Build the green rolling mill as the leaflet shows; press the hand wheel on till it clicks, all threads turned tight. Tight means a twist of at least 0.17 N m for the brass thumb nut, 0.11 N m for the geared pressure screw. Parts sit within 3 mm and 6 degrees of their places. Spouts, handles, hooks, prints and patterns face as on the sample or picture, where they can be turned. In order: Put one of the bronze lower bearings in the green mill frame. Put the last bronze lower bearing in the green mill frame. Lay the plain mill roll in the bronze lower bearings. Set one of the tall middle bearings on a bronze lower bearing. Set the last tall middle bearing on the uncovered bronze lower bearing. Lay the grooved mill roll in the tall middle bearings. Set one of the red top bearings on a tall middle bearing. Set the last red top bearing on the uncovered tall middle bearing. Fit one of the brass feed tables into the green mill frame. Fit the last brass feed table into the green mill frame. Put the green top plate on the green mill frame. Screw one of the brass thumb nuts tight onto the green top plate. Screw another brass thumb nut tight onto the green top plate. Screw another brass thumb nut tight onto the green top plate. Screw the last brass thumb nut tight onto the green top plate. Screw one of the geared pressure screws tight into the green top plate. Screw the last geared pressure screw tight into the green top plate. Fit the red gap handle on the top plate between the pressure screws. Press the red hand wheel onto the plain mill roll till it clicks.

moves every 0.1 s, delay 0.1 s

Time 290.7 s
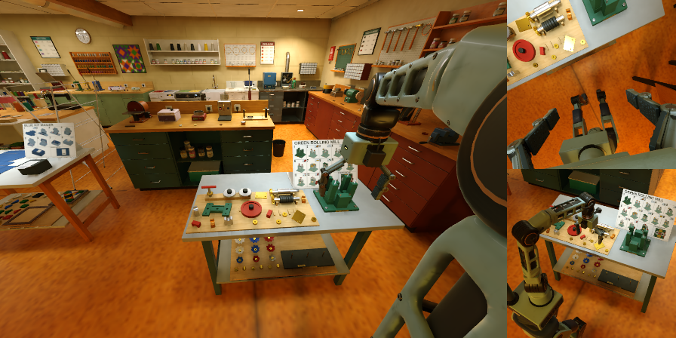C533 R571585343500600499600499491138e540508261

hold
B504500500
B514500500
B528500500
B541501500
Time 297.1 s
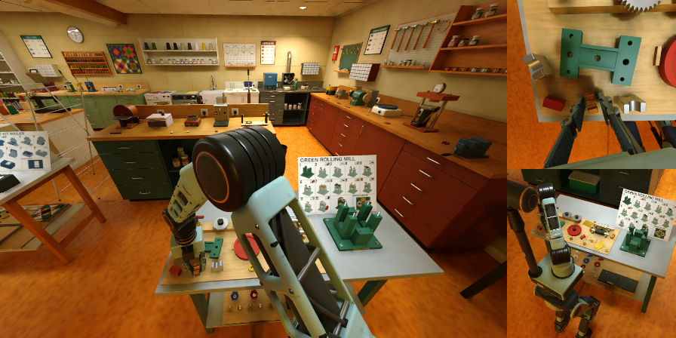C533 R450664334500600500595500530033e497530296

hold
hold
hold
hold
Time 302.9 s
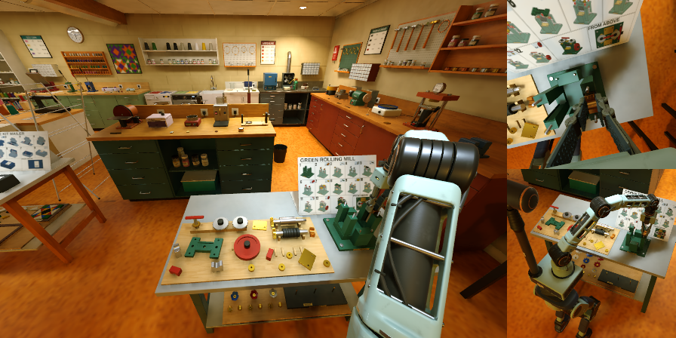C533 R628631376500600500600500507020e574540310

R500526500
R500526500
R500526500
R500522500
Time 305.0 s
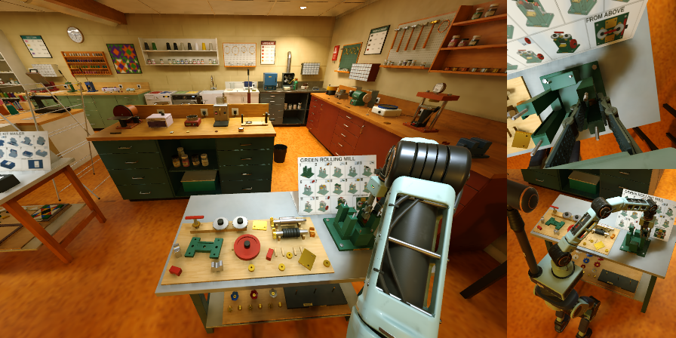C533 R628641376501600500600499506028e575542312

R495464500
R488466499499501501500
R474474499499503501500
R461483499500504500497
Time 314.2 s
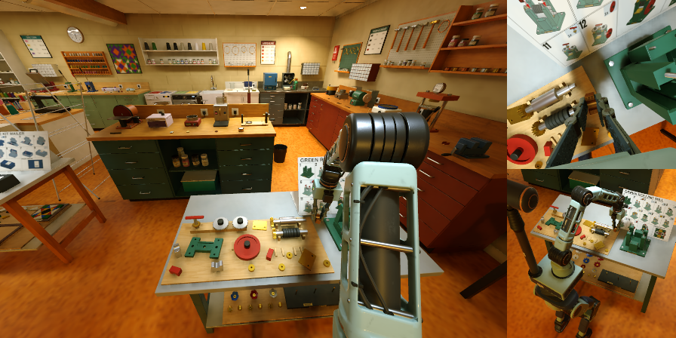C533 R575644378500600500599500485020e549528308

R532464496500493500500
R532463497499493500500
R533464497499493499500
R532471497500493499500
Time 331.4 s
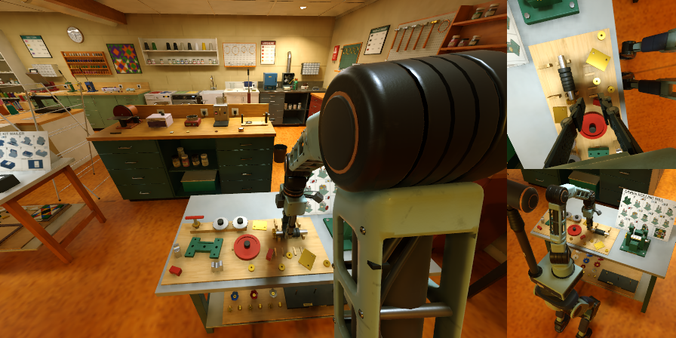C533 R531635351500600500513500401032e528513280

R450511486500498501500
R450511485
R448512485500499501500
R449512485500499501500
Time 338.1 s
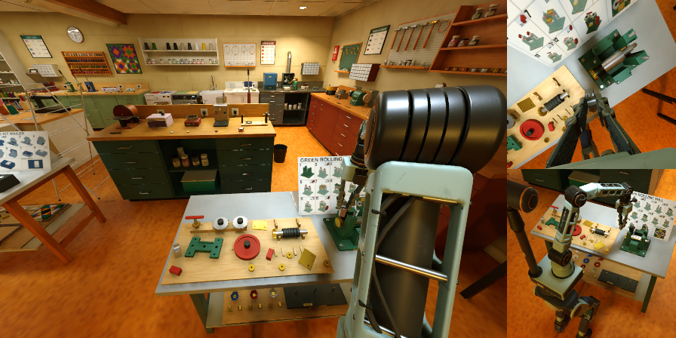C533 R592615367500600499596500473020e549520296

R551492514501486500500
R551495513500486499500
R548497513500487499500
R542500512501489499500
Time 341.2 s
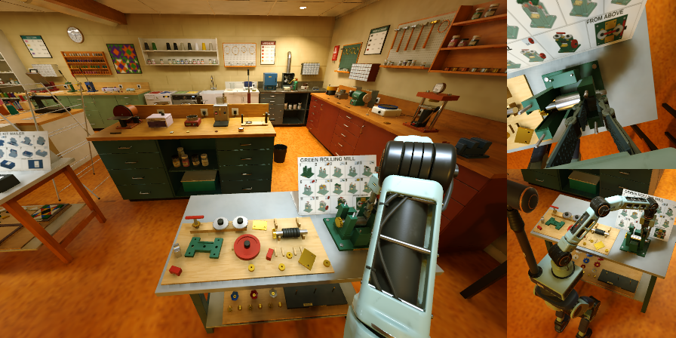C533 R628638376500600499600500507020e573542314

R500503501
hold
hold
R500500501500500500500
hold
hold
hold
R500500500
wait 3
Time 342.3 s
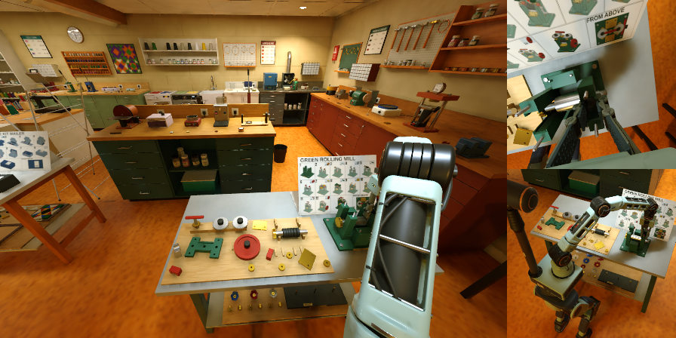C533 R628639376500600499600500507020e573542314

hold
hold
hold
hold
R500500500500500500510
R500500500500500500508
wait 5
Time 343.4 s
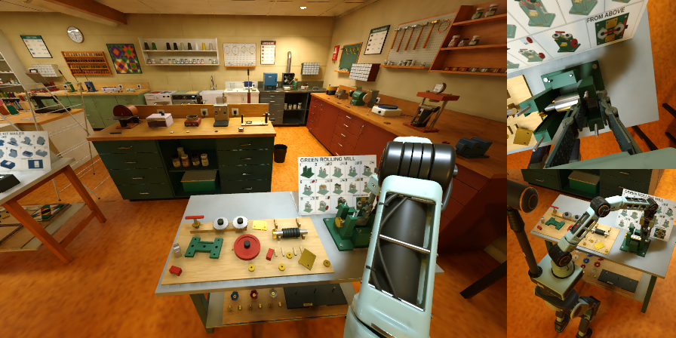C533 R628639376500600499600500507028e573542314

R500496500
R500490500
R500479500
R499470499
R492466498
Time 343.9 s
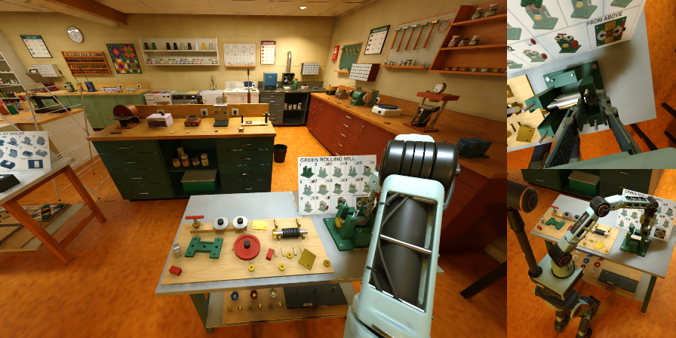C533 R628634376500600499600500507028e572541313

R483469498500499500504
R468477496500498500500
R455486494500497500500
R448493493500497500500
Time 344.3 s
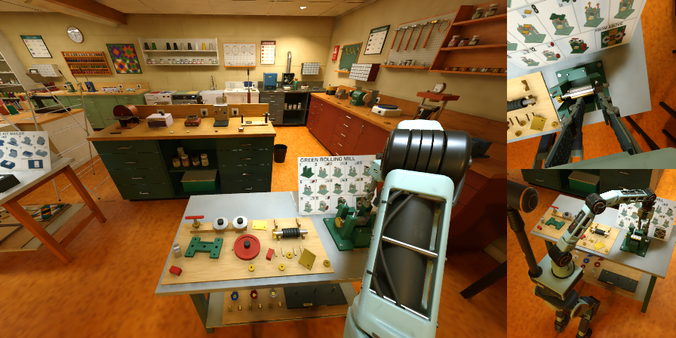C533 R621621375501600500600500508032e566533308

R446497493500497501500
R446501493499497501500
R448503493499497501500
R446506493500496501500
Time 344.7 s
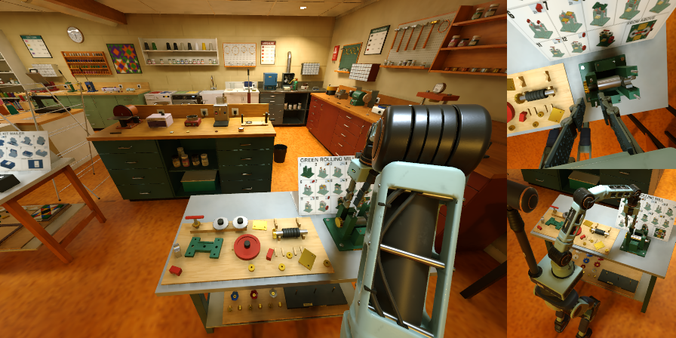C533 R601620373501600500599499512032e554523300

R446508492500496500500
R448509493499497500500
R447509493499497501500
R447509493500497501500
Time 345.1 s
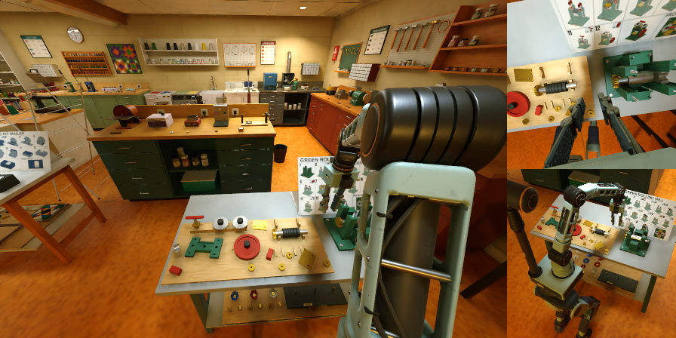C533 R574623369501600500598499518032e545518294

R448509493500497501500
R448509493500497501500
R448509493500497500500
R448508493500497500500
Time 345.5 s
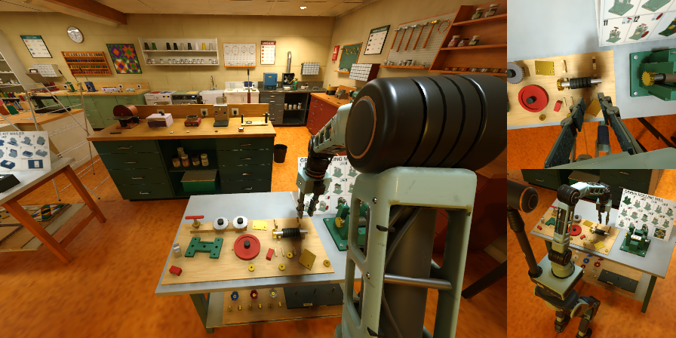C533 R554627367500600500598500522032e539516289

R447509492499497501500
R448509493499497501500
R448509493500497501500
R448509493500497501500
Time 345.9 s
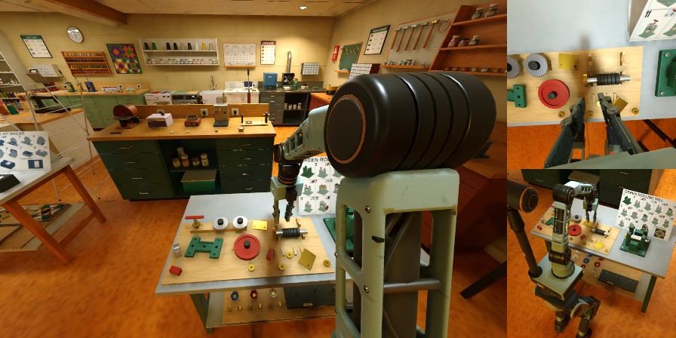C533 R531630363500600500596500526032e533515288

R448509493500497500500
R448509493500497500500
R447509492500497501500
R448508493500497501500e479506505
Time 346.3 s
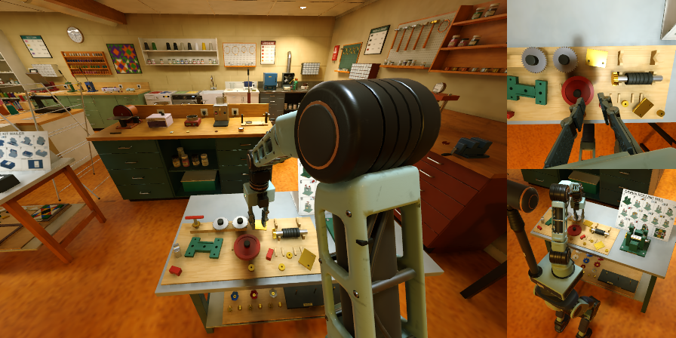C533 R505635360501600500595499531032e525517289

R447508494500497501500e477508505
R447509493500496501500
R447509493500496501500
R448509493501497500500
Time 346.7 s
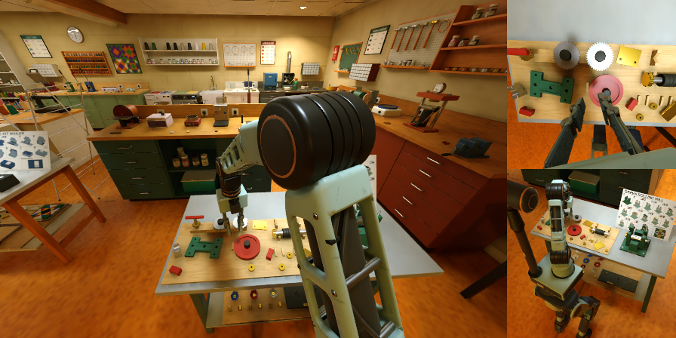C533 R484638358500600500594500535032e516520292

R447509492500497500500
R447509492500497501500
R448509493500497501500
R448509493500497501500
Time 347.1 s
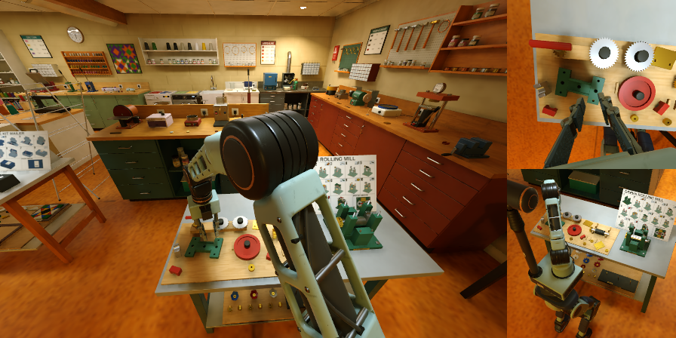C533 R458643354501600500591500540032e505526296

R449509493501497501500
R450508493501497501500
R457507494500497501500
R469505497500498501500
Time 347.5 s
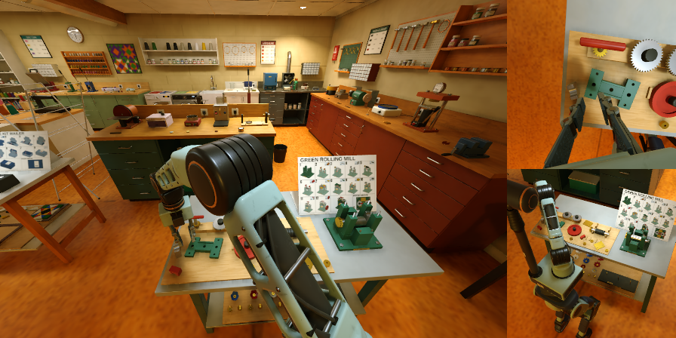C533 R438646351500600500590500544032e492535298

R480504498
R491502499
hold
R500499500
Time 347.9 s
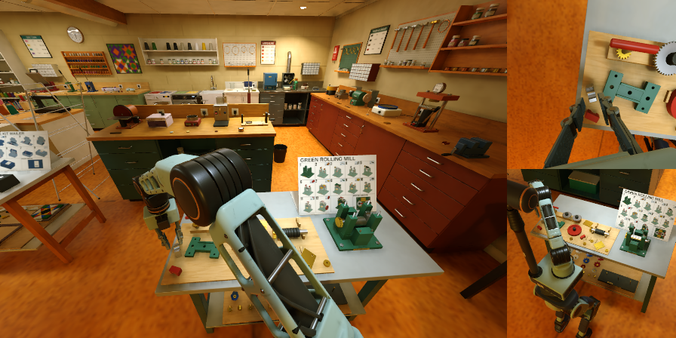C533 R426648350500600500589500546032e487541299

hold
R500500500
R500504501
R500508502
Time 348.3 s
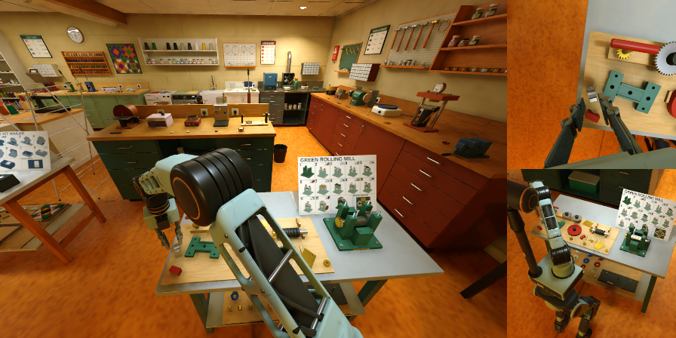C533 R426648350500600500589500546032e487540299

R500513503
R499517503
R499517502
R500514501
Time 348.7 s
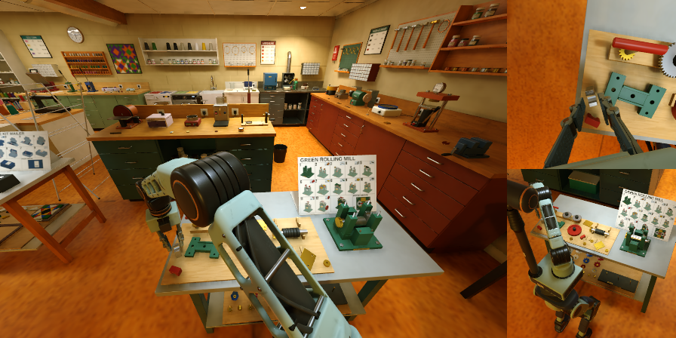C533 R425654351500600500589500546032e485543300

R501509500
R500505500
R500502500
hold
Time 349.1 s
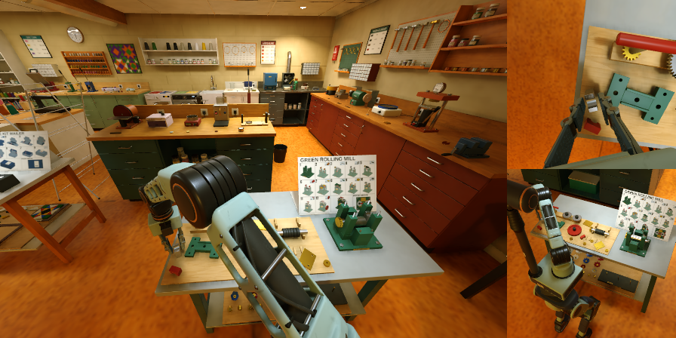C533 R425658351500600500589500546032e484545301

R500500500
R500500500500500500479
hold
hold
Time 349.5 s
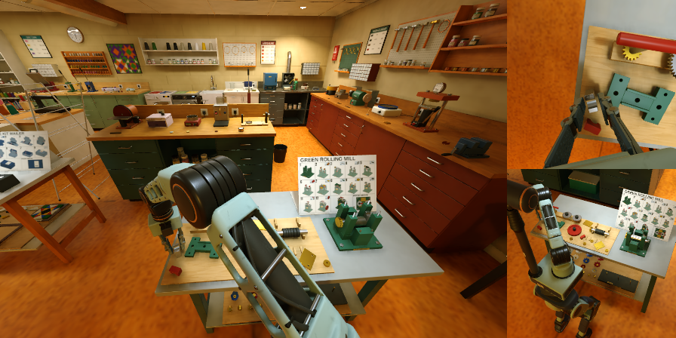C533 R425658351500600500589500546028e484545301

hold
hold
hold
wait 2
R501494500
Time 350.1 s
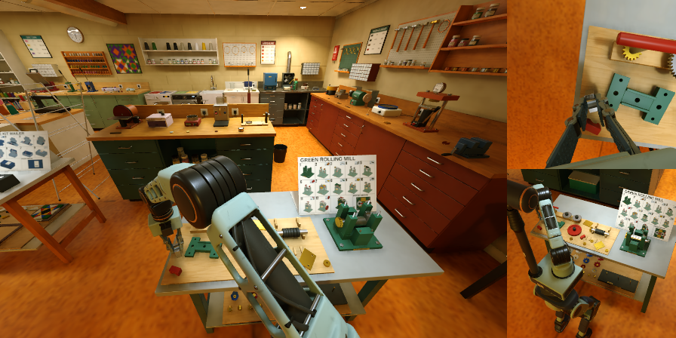C533 R425658351500600500589500546020e484545302

R504486500
R514478502500501500500
R527474504
R540478506500502500500
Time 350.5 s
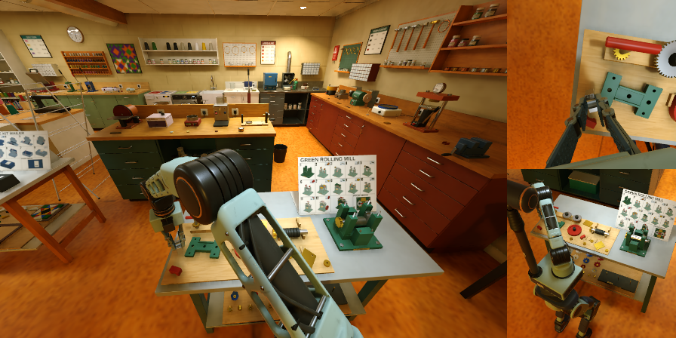C533 R428653351500600500589500546020e487541300

R550484507500504500500
R553488508499504499500
R553488508499504499500
R554488508500504499500
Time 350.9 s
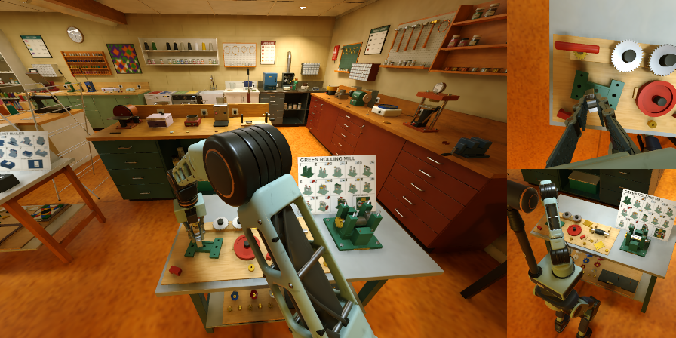C533 R448646354499600500591501542020e500531298

R553487507500503499500
R554487508500503499500
R554488508500504500500
R552488507499504500500
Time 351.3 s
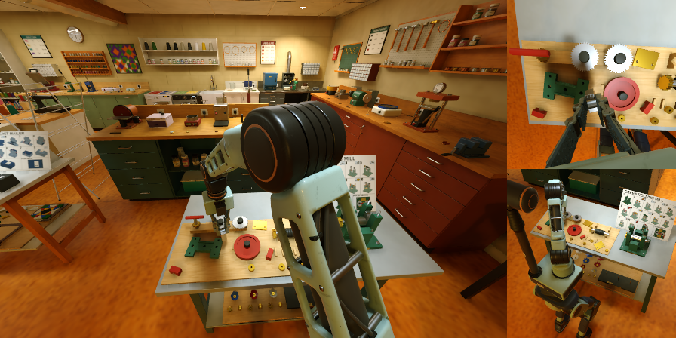C533 R475640358499600500593500536020e512523294

R553487508499503499500
R553488508500503499500
R554488508500504499500
R553488507500504499500
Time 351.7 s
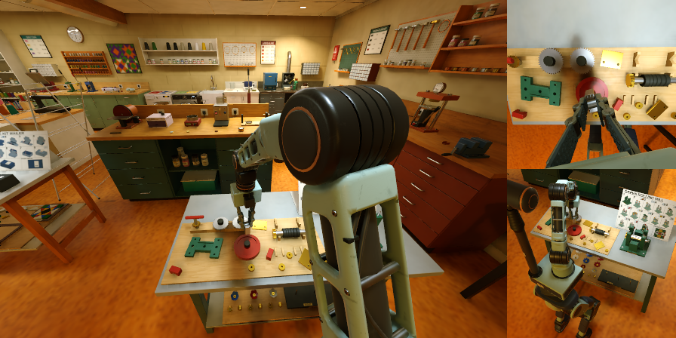C533 R498634361499600500595501531020e523518291

R554487508500504499500
R553487508500504500500
R554488508500504500500
R554488508500503499500
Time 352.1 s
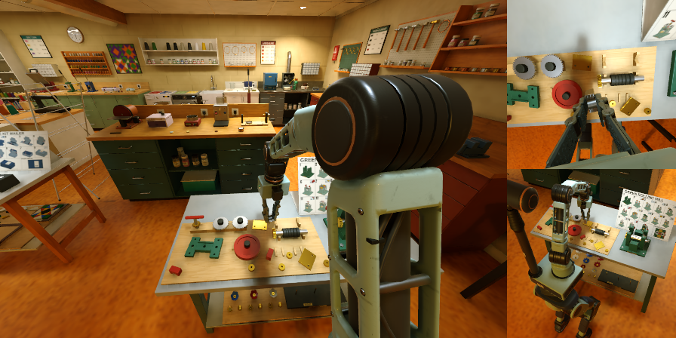C533 R519630364499600500597501526020e531516288

R552488508500503499500
R553487508500504499500
R554488507500504499500
R553488508500503499500
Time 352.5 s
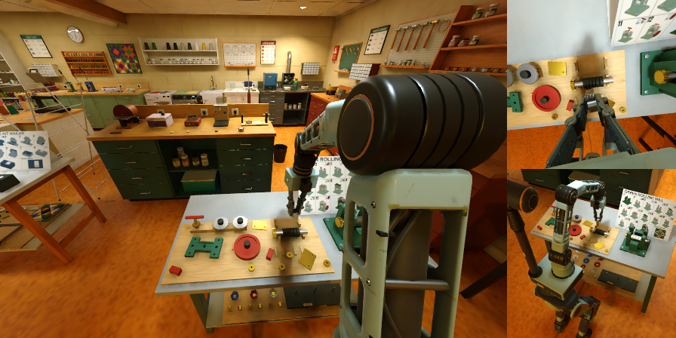C533 R543624367500600500598500520020e537516289

R554488508500504500500
R554488508500504500500e511505510
R553488508501503499500
R552487508501503499500
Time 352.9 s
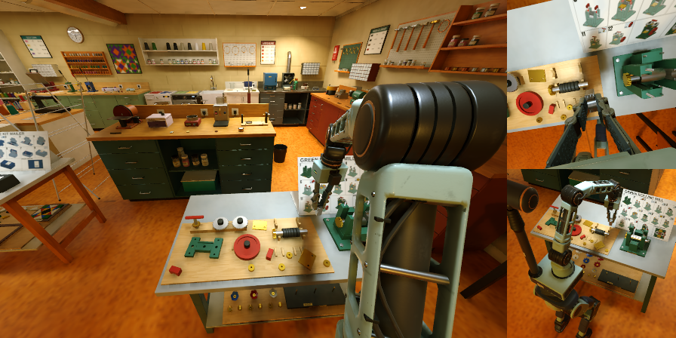C533 R567619370499600499599501515020e543518292

R554487507500504499500
R554488508500504499500
R550492508500503500500
R538502505500503500500
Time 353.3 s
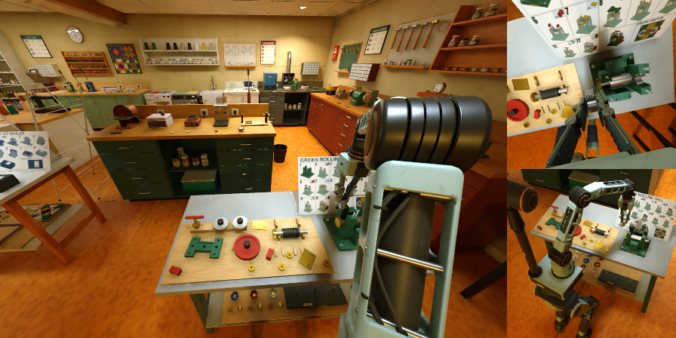C533 R590614374500600499600500510020e551522298

R525512503
R512516502
R504515501
R500508500
